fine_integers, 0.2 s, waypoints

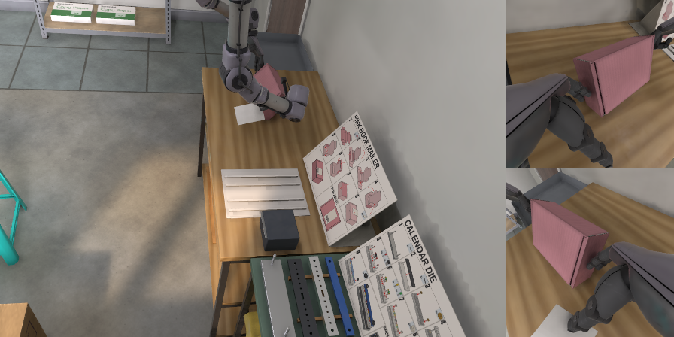R 277 -82 904, -60 40 -69, 79 42 -44, 93, tips 16 -8 124, 25 94 127, 5 106 125, -11 40 66, -27 38 59. L 271 215 906, -57 -44 -70, -82 37 44, 96, tips 15 12 123, 26 -104 124, 5 -106 125, -16 -107 122, -40 -101 104. Base. Camera -370 -1325 2039, 30 61 -73, 94 -30 14
27686,-8233,90403,-13719,-18934,369,9301,1608,-786,12352,2476,9391,12679,500,10638,12527,-1131,4016,6593,-2710,3783,5900,27132,21522,90613,14251,-18559,-5,9600,1541,1181,12316,2583,-10448,12449,500,-10612,12533,-1613,-10655,12185,-3952,-10110,10370,0,0,0

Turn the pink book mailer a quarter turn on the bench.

27668,-7833,90511,-13551,-18967,271,9600,1644,-791,12353,2567,10299,12496,500,10586,12520,-1155,3969,6527,-2737,3777,5908,26977,21200,90586,14012,-18617,-27,9600,1537,1188,12313,2583,-10348,12449,500,-10652,12465,-1582,-10616,12214,-4005,-10249,10331,9,1,0
